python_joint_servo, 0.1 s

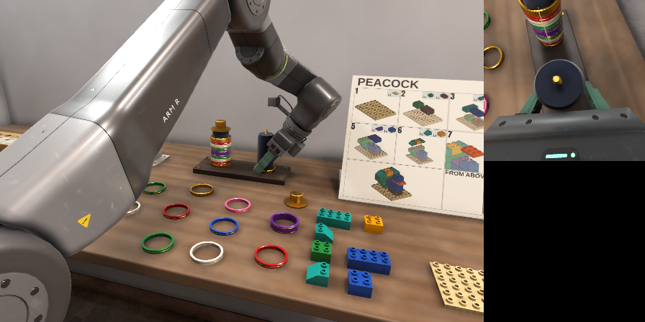R joints 14 64 43 36 79 78, 735 -89 33, 10 57 -82, 98 -18 -1, 68. Torso joints 371. Base. Camera -57 -248 344, 90 25 -35, 28 -96 2
arm.servo_j([0.243, 1.116, 0.746, 0.630, 1.373, 1.355])
arm.gripper.move(0.068)
torso.move(0.371)
base.move(0.000, 0.000, 0.000)

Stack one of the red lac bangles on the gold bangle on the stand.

arm.servo_j([0.245, 1.103, 0.745, 0.629, 1.386, 1.362])
arm.gripper.move(0.076)
